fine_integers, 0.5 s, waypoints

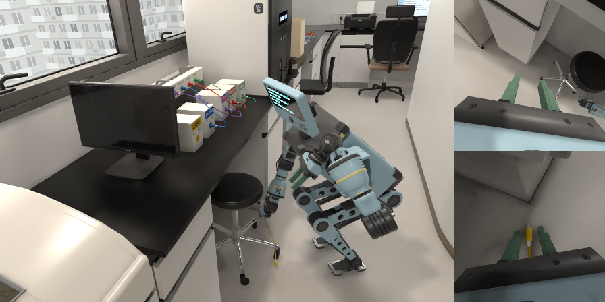R 334 -461 17, 10 -60 -79, -99 -14 -2, 34. L 441 356 817, 61 -11 -79, -17 -98 0, 38. Base. Camera 835 1353 1504, -13 -88 -45, -98 17 -6
33417,-46101,1740,19846,-17426,6928,3441,44063,35644,81734,29034,-2500,9992,3834,0,0,0

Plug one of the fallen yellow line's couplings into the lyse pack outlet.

33453,-46144,1596,19853,-17433,6925,3441,44063,35641,81735,29034,-2502,9992,3834,-18,-4,-2
